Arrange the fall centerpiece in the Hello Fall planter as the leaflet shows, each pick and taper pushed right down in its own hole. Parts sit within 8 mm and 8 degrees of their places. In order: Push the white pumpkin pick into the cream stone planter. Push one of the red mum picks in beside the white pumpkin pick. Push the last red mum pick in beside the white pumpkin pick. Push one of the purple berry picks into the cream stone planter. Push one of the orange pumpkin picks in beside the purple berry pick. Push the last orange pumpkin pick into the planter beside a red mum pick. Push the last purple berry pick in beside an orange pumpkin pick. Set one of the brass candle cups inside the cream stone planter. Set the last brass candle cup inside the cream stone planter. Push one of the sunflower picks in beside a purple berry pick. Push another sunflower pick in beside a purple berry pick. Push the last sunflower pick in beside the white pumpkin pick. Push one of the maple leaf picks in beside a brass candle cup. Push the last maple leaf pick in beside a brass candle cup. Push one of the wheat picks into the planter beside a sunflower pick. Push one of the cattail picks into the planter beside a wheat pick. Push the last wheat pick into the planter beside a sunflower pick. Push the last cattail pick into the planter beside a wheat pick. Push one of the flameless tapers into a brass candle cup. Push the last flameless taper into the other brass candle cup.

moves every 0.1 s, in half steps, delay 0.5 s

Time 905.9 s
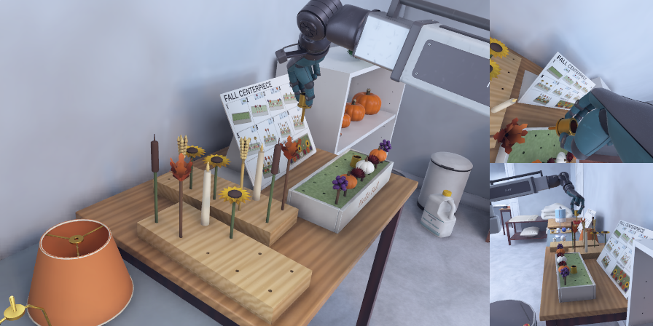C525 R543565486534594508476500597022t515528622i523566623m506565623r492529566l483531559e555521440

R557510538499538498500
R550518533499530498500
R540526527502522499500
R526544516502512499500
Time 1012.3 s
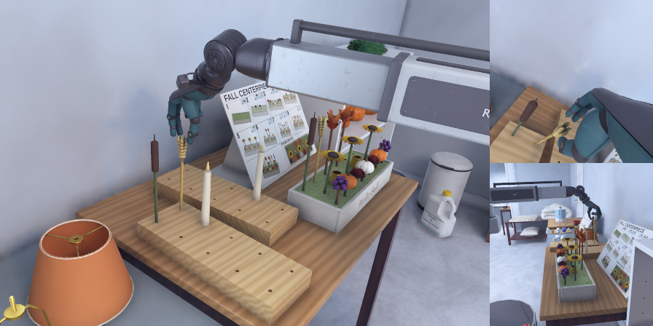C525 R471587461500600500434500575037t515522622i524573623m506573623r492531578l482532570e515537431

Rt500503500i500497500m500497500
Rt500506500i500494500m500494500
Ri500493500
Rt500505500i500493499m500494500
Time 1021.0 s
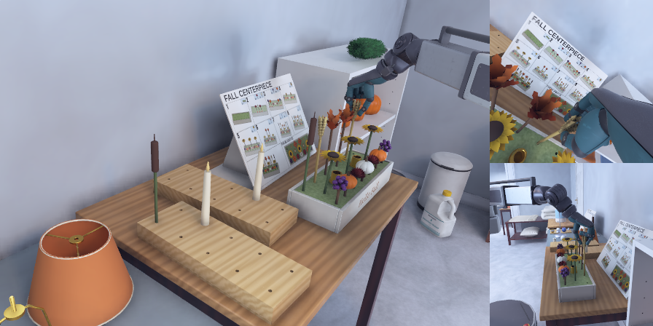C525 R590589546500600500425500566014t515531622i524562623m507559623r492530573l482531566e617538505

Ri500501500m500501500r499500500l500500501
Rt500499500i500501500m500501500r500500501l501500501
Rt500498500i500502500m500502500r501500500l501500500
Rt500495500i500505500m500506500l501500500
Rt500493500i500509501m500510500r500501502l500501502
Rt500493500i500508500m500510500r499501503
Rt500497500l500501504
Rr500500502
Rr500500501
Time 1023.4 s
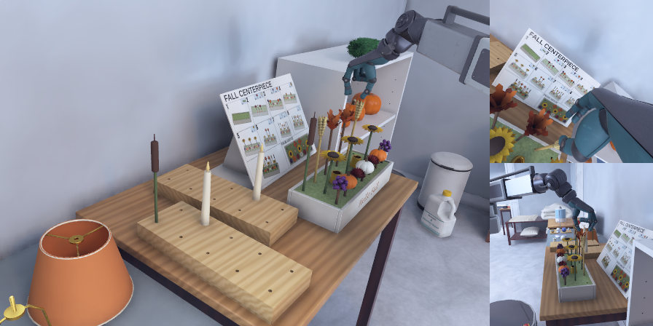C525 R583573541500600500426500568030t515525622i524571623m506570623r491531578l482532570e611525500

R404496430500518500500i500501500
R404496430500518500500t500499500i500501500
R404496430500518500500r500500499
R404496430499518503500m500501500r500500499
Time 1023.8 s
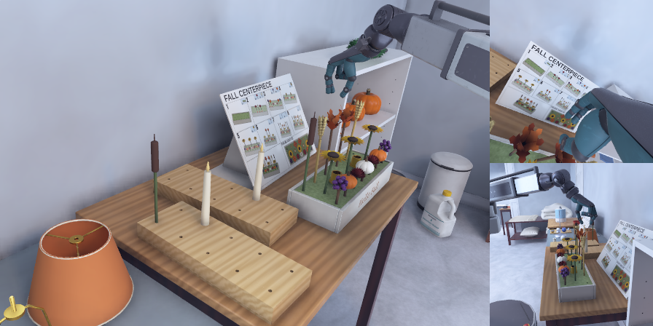C525 R564571526500600500438500578028t515526622i524569623m506569623r491531578l482532570e593524483

R403496428499518503500
R406496429500518500500
R404496430500518500500
R405496432500518500500
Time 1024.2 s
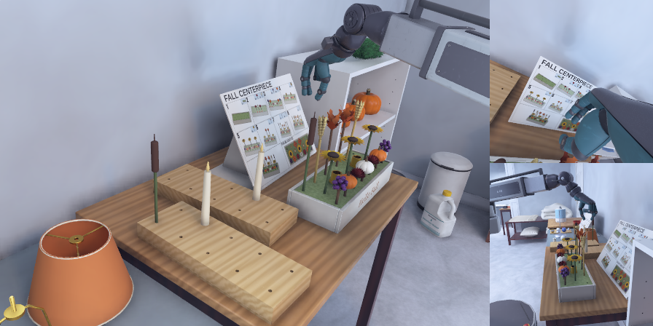C525 R547570513501600500447500585028t515526622i524569623m506569623r491531579l482533570e579523472

R407494431498518501500
R406494429498518501500
R405496432498518501500
R405496432500518500500
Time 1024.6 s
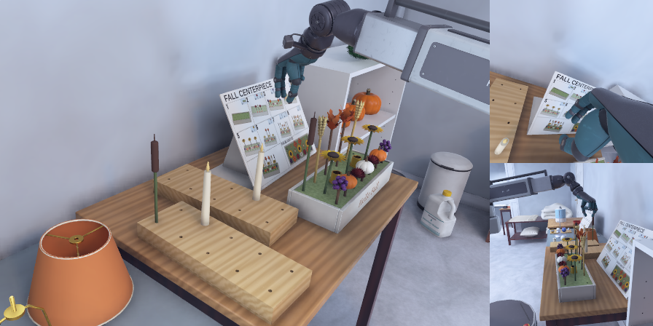C525 R525569496500600501461500592029t515526622i524569623m506569623r491531578l482533570e556522454

R407496431500518500500
R406496429500518500500
R404496430498518501500
R405496432498518501500
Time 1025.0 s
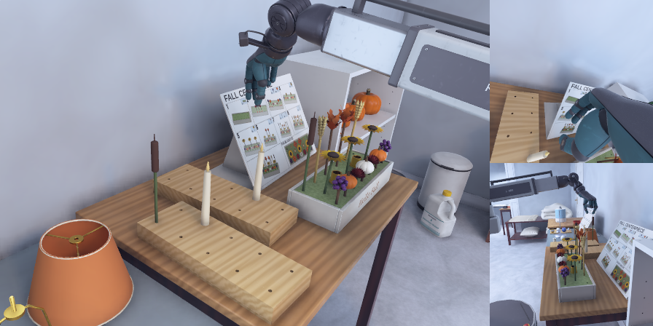C525 R508568483500600500473500596029t515526622i524569623m506570623r491531578l482533570e541521444

R407498433498518501500
R411500435500522500500
R418504441500524500500
R429514449498516501500
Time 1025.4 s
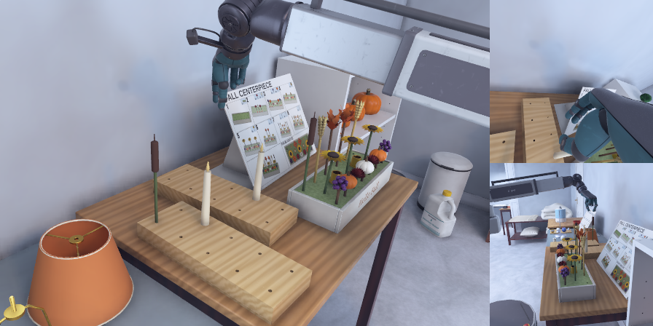C525 R488567468500600501486499599029t515526622i524569623m506570623r491531578l482533570e520521431

R443526457
R465536475
R486540489
R497528499
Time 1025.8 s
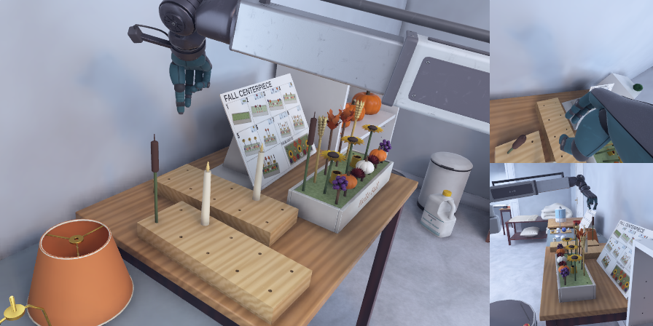C525 R467567453500600501504499600029t515526622i524569623m506570623r491531578l482533570e493520417

hold
hold
hold
hold
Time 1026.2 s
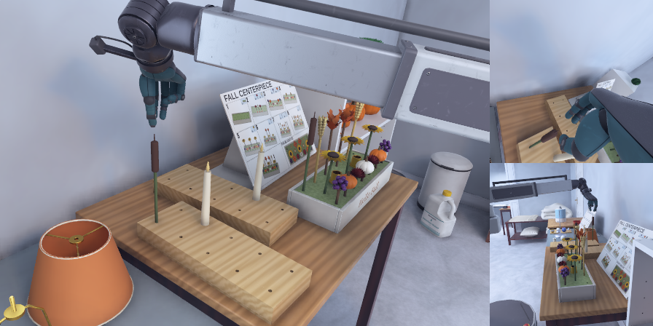C525 R459574446500600500506500600029t515526622i524569623m506570623r491531578l482533570e485526412

hold
hold
R502502504
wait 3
R498522501
R498544501
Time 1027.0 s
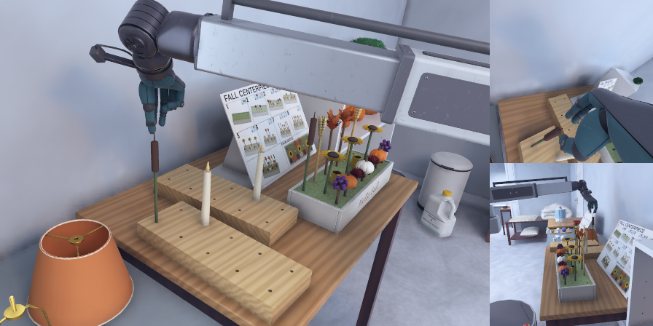C525 R459575446500600500506500600029t515526622i524569623m506570623r491531578l482533570e485527412

R499556503
R499556503t500502500i500498500m500498500
R501550502i500499500m500499500
R500540500t500504499i500498499m500498499r500499498l501499499
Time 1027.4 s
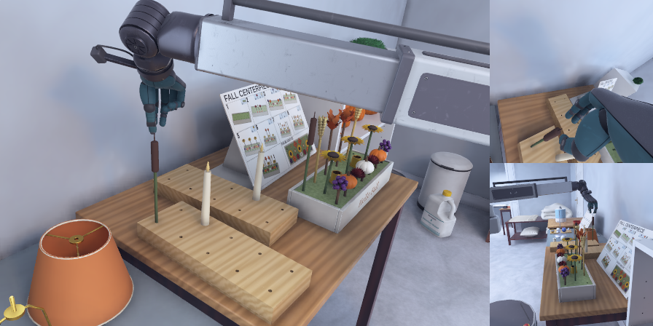C525 R459576447500600500506500600029t515526622i524569623m506570623r491531578l482533570e485528412

R500524500t500501500i500498500m500499500r500500499l500500501
Rt500501500i500499500
Rt500502500i500499500m500499500r500500498l501500499
Rt500500501m500499500r500501500l501500501
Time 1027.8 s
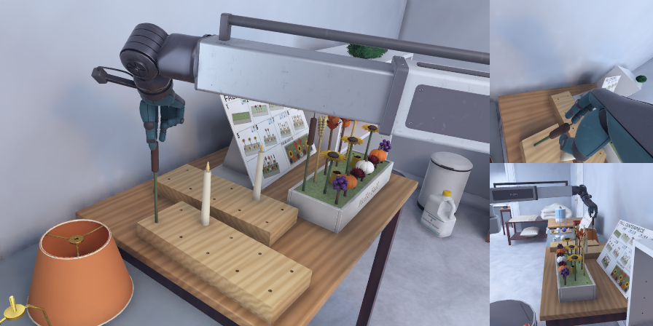C525 R459587447500600500506500600027t515527622i524568623m506569623r491531578l482533570e485538412

Rt500503500i500496500m500496500r500500501
Rt500504500i500497500m500496500r500500501
Rt500505500i500496500m500496500
Rt500504500i500496499m500496500
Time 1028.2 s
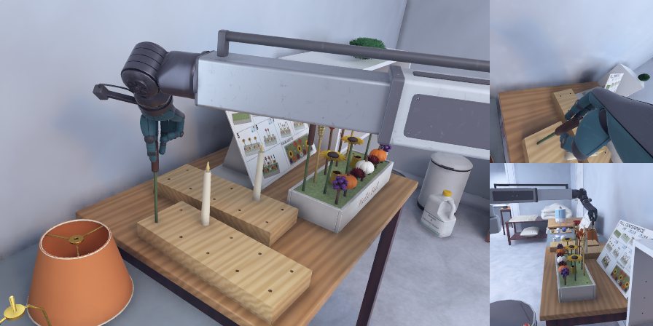C525 R459592447500600500506500600023t515529622i524566623m506567623r491531578l482532570e485541412

Rt500504500m500496500
Rt500502500i500497499m500496500
Rt500499500i500503501m500496500
Ri500504501m500495500
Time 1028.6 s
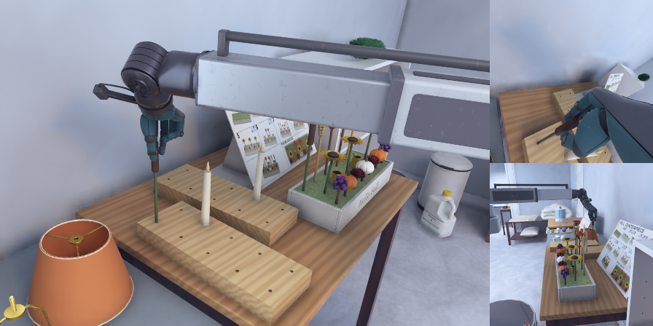C525 R459592447500600500506500600015t515533622i524563623m506563623r491532579l482532571e485541412

Rt500504499i500502501m500499500r500500499
Rt500507498r500499497l501500498
Ri500498499m500500499r500499496l501500497
Rm500497499r500499496
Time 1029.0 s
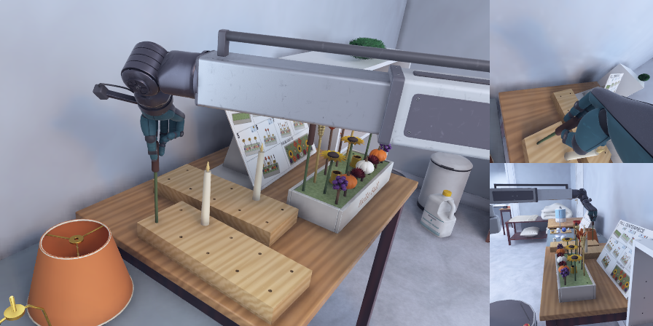C525 R459592447500600500506500600011t515534622i524561622m506559623r491532579l482532571e485541412

Rt500503500r500499496l501500498
Rt500503499m500496498l501500498
R498494501
R498472501
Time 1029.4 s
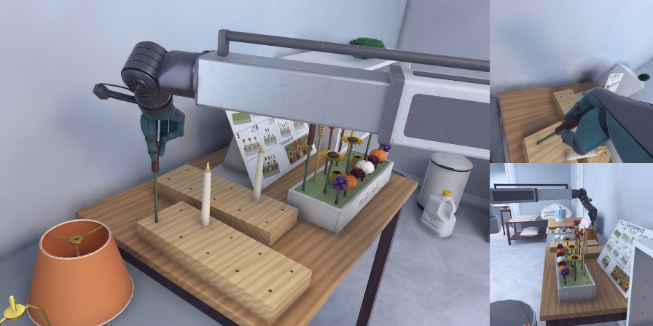C525 R459592447500600500506500600011t515536622i524564623m506559624r492531577l482532569e485540412

R501446502
R501424502
R501412502
R501416502
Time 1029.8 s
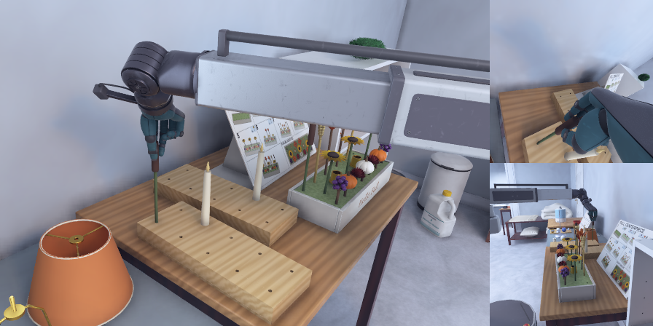C525 R459591447500600500506500600010t515536622i524563622m506558623r492530574l483532566e485540412

R506430508
R520444526500502500500
R540458547500506500500
R559476567499512498500
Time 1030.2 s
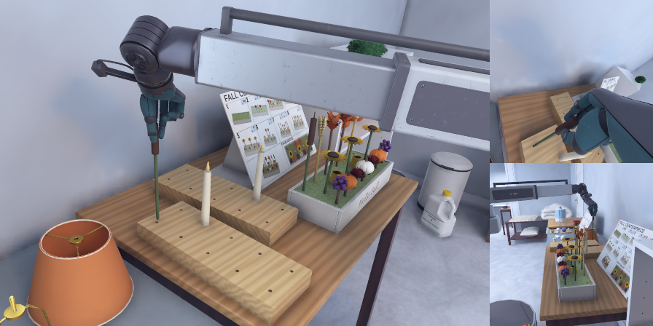C525 R459576447500600500506500600010t515536622i524563622m506558623r492530573l483532566e485527412

R571486583501518497500
R576492587502518499500
R576496587500518500500
R576498587500518500500
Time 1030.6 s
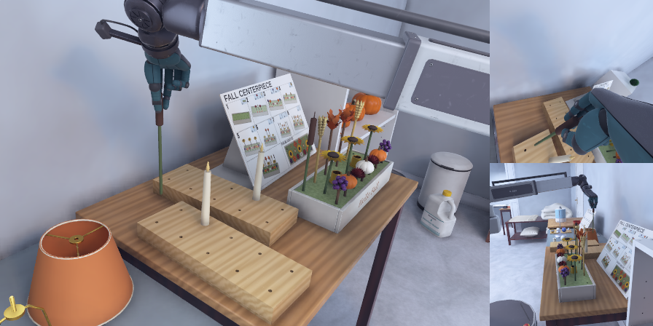C525 R463564452500600500508500600010t515536622i524563622m506558623r492530573l483532566e489517416

R577498589502516499500
R576498587502516499500
R576498587500516500500
R576496587499516498500
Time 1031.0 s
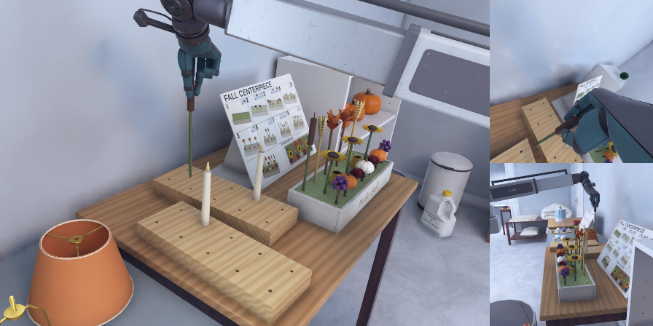C525 R479562469500600500520500598010t515536622i524563622m506558623r492530573l483532566e500515431

R576496587501516497500
R576496587502518499500
R577498586502518499500
R576498587502516499500
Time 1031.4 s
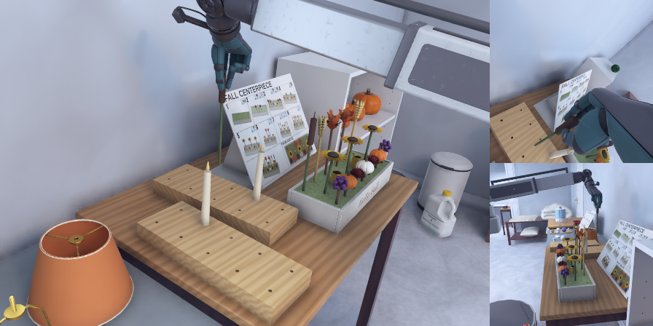C525 R495561488499600500532501595010t515536622i524563622m506558623r492530573l483532566e511515447

R576496587502516499500
R576496587500516500500
R575496585500516500500
R576496585502518499500
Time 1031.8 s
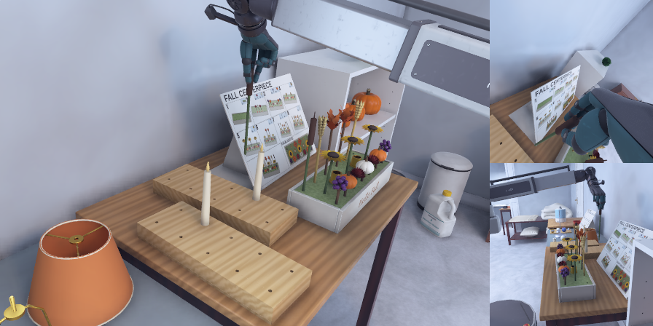C525 R511561506500600499543501590010t515536622i524563622m506558623r492530573l483532566e522514464

R579496581502520499500
R585496576501520497500
R592496570501520497500
R594496562502518499500
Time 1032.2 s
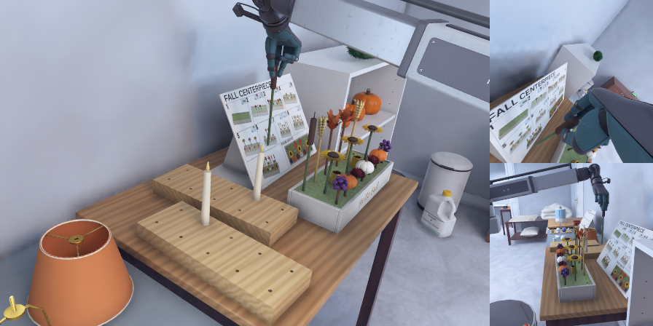C525 R528560525500600499554501584010t515536622i524563622m506558623r492530573l483532566e533513482

R600498555500516500500
R604496546500514500500
R607496538502514499500
R609496530502516499500
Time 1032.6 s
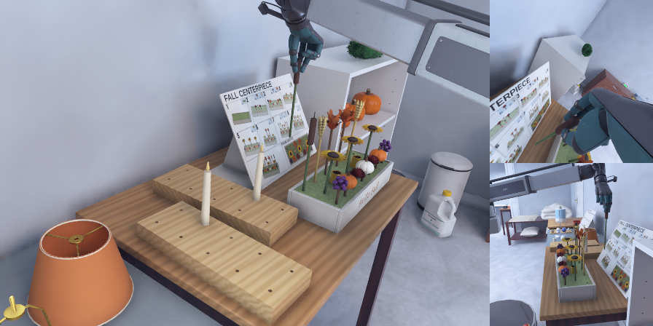C525 R543559540500600499564500577010t515536622i524563622m506558623r492530573l483532566e541513494

R610496523501516497500
R606498518501516497500
R598504516502516499500
R578512512500514500500
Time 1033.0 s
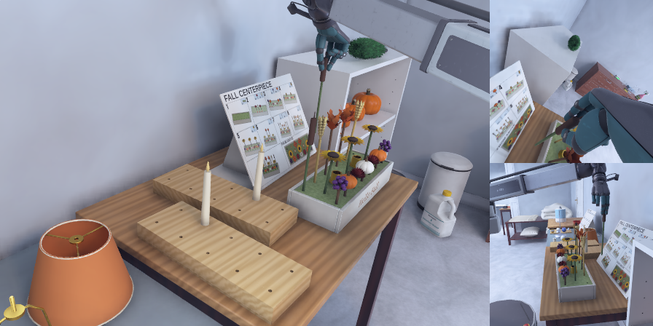C525 R565559551500600499572501569010t515536622i524563622m506558623r492530573l483532566e557512506

R560520508499508498500
R536532504499504498500
R517544503
R505548502
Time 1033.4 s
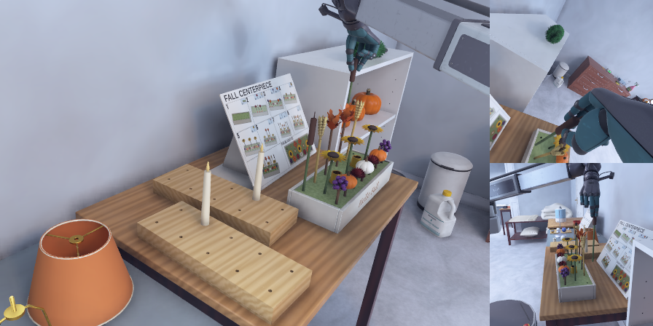C525 R590559557500600500581500559010t515536622i524563622m506558623r492530573l483532566e579512514

R500544500
R496526497
R496508497
hold
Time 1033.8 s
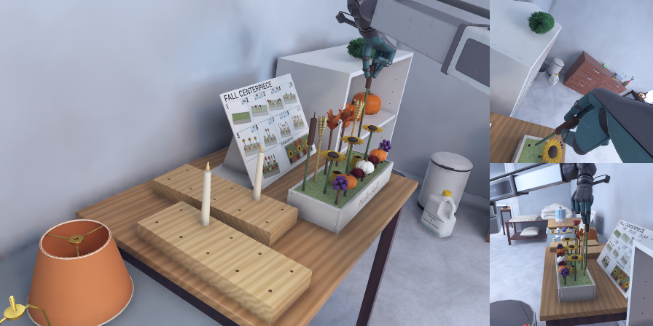C525 R600565558500600499583501556010t515536622i524563622m506558623r492530573l483532566e587518516

hold
hold
hold
hold
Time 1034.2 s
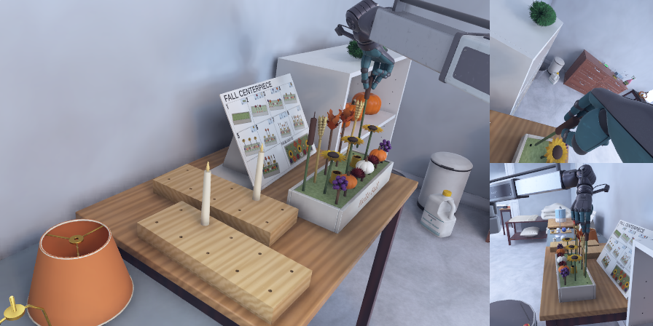C525 R600572558500600499583500556010t515536622i524563622m506558623r492530573l483532566e587523516

R494498496
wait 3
R493506504
R486514507
R486518507
R491518505
